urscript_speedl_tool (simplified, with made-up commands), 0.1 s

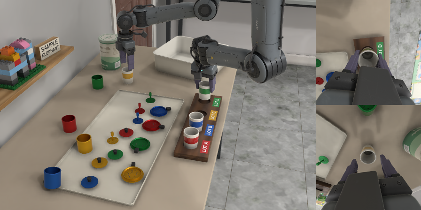R -148 734 1570, 0 100 0, -49 0 87, 69. L 193 741 1355, 14 97 22, 86 0 -51, 53. Base. Camera 830, 0 52 85, 100 1 0

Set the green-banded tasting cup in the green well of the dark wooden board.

right: speedl(in_tool([0.007, -0.002, 0.070, 0.00, 0.00, 0.00]), a=5)
right: rq_move(66)
left: speedl(in_tool([-0.009, 0.001, 0.036, 0.00, 0.00, 0.00]), a=5)
left: rq_move(128)
set_base([0.000, 0.000, 0.00])
